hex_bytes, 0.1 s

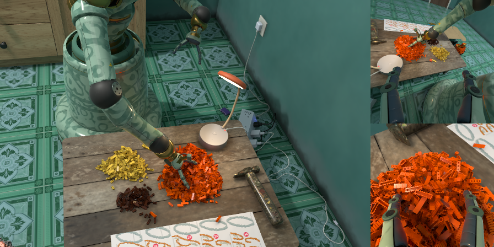R 115 962 652, 69 70 -19, -27 0 -96, 83, tips 0 -50 96, 0 49 97. L 78 726 990, -26 49 -83, -95 -26 15, 83, tips 0 50 96, 0 -49 97. Camera 1271, 7 73 68, 100 -10 0

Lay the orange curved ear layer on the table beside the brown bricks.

7CA80582F800800800000800800800800800800800800800800800800000800800800800800800
